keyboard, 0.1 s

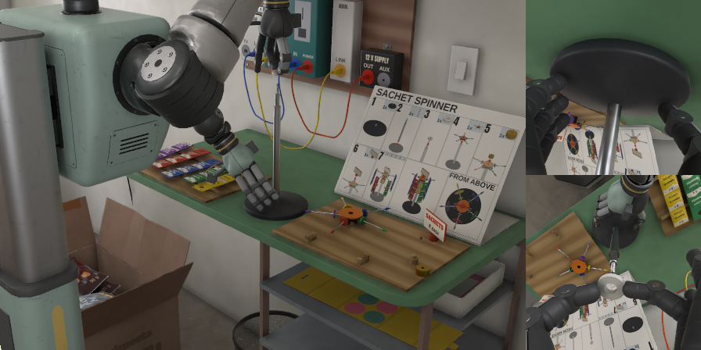R 35 340 1496, 3 100 -2, -31 3 95, 20, tips 0 -22 129, 23 80 144, 0 16 131, -23 84 142. L 12 645 1493, 61 79 -8, -1 11 99, 95, tips 0 57 145, 23 -55 147, 0 -55 147, -23 -55 147. Base. Camera 682, 0 37 93, 100 0 0

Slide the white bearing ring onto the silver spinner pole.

R> f9 w1 k1 l1 x15 index 0 -1 1 ring 0 -1 1
